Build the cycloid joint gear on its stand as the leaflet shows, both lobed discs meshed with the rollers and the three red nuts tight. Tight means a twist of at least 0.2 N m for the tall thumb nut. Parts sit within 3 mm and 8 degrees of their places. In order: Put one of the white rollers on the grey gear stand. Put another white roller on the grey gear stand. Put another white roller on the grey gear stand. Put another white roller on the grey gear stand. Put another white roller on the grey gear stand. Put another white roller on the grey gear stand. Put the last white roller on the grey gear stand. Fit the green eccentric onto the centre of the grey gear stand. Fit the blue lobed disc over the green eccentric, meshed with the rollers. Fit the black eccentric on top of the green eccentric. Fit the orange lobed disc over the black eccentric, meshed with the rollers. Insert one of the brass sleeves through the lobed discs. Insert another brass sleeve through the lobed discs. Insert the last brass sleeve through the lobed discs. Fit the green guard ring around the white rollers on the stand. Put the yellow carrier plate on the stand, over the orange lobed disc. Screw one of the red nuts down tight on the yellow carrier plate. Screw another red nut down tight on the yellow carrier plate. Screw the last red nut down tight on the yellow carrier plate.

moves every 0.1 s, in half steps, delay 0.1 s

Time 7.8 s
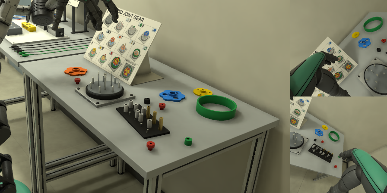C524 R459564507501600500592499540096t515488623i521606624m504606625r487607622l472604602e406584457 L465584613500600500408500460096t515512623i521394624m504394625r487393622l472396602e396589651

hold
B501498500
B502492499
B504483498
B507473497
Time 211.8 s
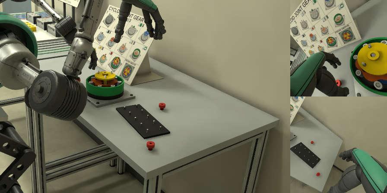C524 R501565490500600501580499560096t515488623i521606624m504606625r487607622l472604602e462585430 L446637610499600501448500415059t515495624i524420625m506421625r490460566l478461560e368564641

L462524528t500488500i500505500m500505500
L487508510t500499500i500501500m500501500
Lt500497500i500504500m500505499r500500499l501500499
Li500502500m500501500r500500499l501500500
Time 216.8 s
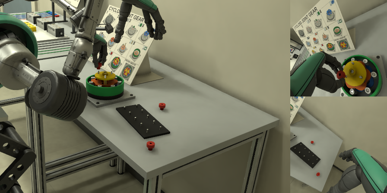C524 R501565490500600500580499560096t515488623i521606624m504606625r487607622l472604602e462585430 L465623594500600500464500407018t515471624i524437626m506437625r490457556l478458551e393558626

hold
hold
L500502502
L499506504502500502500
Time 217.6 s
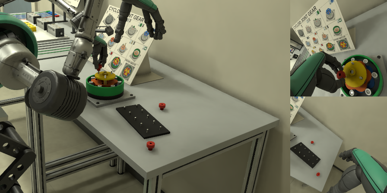C524 R501565490500600500580499560096t515488623i521606624m504606625r487607622l472604602e462585430 L464625594499600501464500407018t515471624i524437626m506437625r490457556l478458551e393559626

L500508500
hold
hold
hold
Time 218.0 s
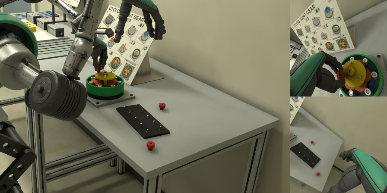C524 R501565490500600500580499560096t515488623i521606624m504606625r487607622l472604602e462585430 L465626594499600500464500407018t515471624i524437626m506437625r490457556l478458551e393560626

L500502500
L500506500
L500508498
L498506498
hold
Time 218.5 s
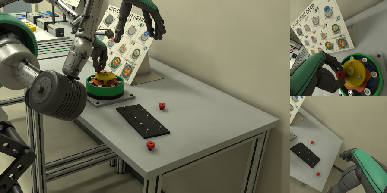C524 R501564490501600500580499560096t515488623i521606624m504606625r487607622l472604602e462585430 L464627594499600501464500407018t515470624i524437626m506437625r490457556l478458551e393561626

L500504500
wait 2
L498500498500522500500t501486496i499508498m500507497
L498498498498548498500t501485495i498508497m500508496e462492528
L498498500498578498500i498509497
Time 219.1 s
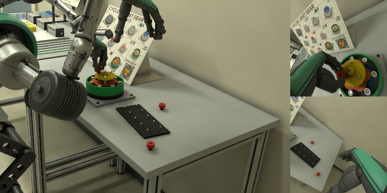C524 R501565490500600500580499560096t515488623i521606624m504606625r487607622l472604602e462585430 L464627594499600501455501411018t516470624i524437626m505437625r490457556l478458551e390560628

L498498500498598498500e421500551
L496498499500610500500
L496498501500612500500
L498498500498606500500
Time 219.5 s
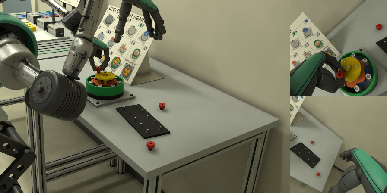C524 R501565490500600500580499560096t515488623i521606624m504606625r487607622l472604602e462585430 L464627594500600500409500459018t516470624i523437625m505437625r490457556l478458551e375562638

L498498500498598498500e449520524
L498498500498592498500
L498498500498588498500
L498498500498586500500e503552508
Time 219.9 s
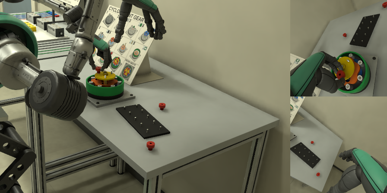C524 R501565490500600500580499560096t515488623i521606624m504606625r487607622l472604602e462585430 L464627594500600500403500526018t516470624i523437625m505437625r490457556l478458551e368567642

L500498500500592500500e519578503
L498498502500598500500
L498498502498604500500t500485496
L500498502498610500500
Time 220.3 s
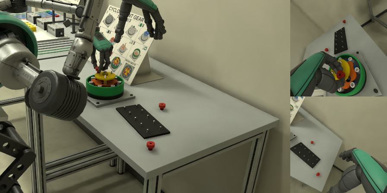C524 R501565490501600500580499560096t515488623i521606624m504606625r487607622l472604602e462585430 L464627595500600501439499579018t516470624i523437626m505437625r490457556l478458551e375580641

L500498502500612500500
L500498502500612500500
L500498500500612500500e595488434
L502498500500612502500
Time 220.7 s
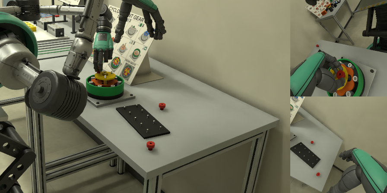C524 R501565490501600500580499560096t515488623i521606624m504606625r487607622l472604602e462585430 L464627595500600500512500599018t515470624i523437625m505437625r490457556l478458551e392583630

L502498500502612500500e582478420
L502498500502608500500e570472420
L500498500502576500500
L500498500502534500500
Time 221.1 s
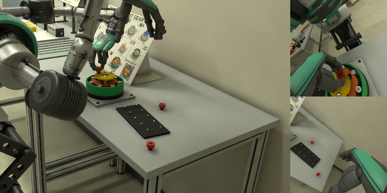C524 R501564490501600500580499560096t515488623i521606624m504606625r487607622l472604602e462585430 L465627595500600499577501564018t515470624i523437625m506437625r490457556l478458551e406579616

L500498500502508500500
hold
Lt500487496i499508497m500507497
L500498500502498500500t500495499i500503499m500503499
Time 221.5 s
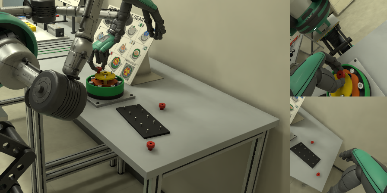C524 R501564490500600500580499560096t515488623i521606624m504606625r487607622l472604602e462585430 L465627595500600500581500558018t515470624i523437625m506437625r490457556l478458551e406578615

L500498502502496500500t500501500i500499500m500499500
L500498502500482500500t500501500m500499500e492494511
L498498502500462500500t500502500i499498500m500499500
L498500502500430500500t500502500i500498500m500498500
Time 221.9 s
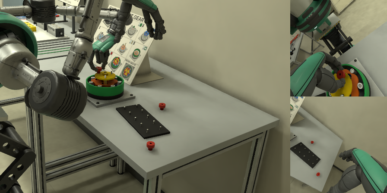C524 R501565490500600500580499560096t515488623i521606624m504606625r487607622l472604602e462585430 L465627595500600500576500565022t515472624i524435626m505435625r490457556l478458551e405578618

L498498502500398500500t500504500i500495500m500496500e433504574
L498500502500380500500t500504500i500495500m500495500r500501502l500501501
L496498501500374498500r500502506l501502505e396494584
L496498499498374498500t500502500m501498500r500502504l500502504
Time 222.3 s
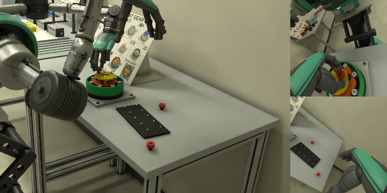C524 R501565490500600500580499560096t515488623i521606624m504606625r487607622l472604602e462585430 L465627595499600501516499599030t515476624i523430626m506431625r490457557l478459551e389578633

L498498498498376498500r500502506l501502506e396476557
L498500498498384498500r500501505
L500498498499394496500l501500504e432442521
L499498496499404496500
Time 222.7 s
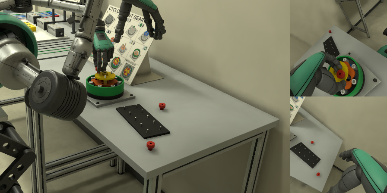C524 R501564490500600500580499560096t515488623i521606624m504606625r487607622l472604602e462585430 L464627595499600500437499578033t515477624i523429626m506430625r490460564l479461558e372571641

L499498496500412498500r500500501l500500501
L497502496500418498500e486440490
L500498498500418498500e504430477
L500498498500418500500
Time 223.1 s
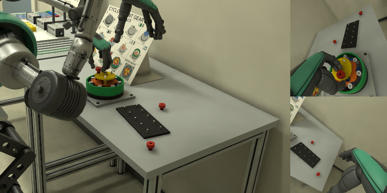C524 R501565490500600500580499560096t515488623i521606624m504606625r487607622l472604602e462585430 L464627594500600500404500528033t515477624i523429626m506430625r490460566l478461560e368558639

L500498500500416500500
L500500498500410500500e544468469
L502500500502394500500
L502500498502382500500e584470440
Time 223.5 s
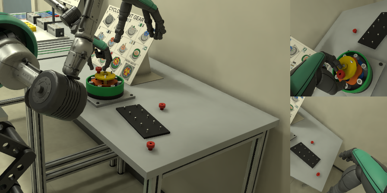C524 R501564490501600500580499560096t515488623i521606624m504606625r487607622l472604602e462585430 L464627594500600499405500468033t515477624i523429626m507430625r490460566l478461560e376550633

L502500498502376500500
L502498498502374502500e593494424
L502500498500374502500
L500500498500374502500e580522430
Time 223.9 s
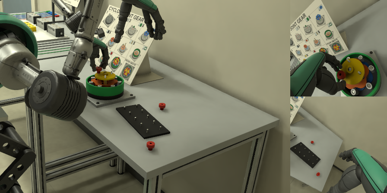C524 R501565490500600500580499560096t515488623i521606624m504606625r487607622l472604602e462585430 L465627594501600500463500407033t515477624i523429626m507430625r490460566l478461560e394549619

L500502498500374502500
L499500496500390502500
L497502496499434504500
L498500498498476502500
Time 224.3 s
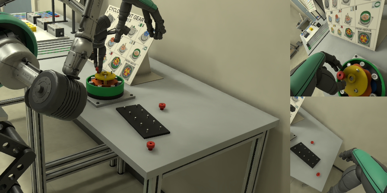C524 R501565490500600500580499560096t515488623i521606624m504606625r487607622l472604602e462585430 L465627594501600500541500409033t515477624i523429626m507430625r490460566l478461560e405556610

hold
hold
hold
hold
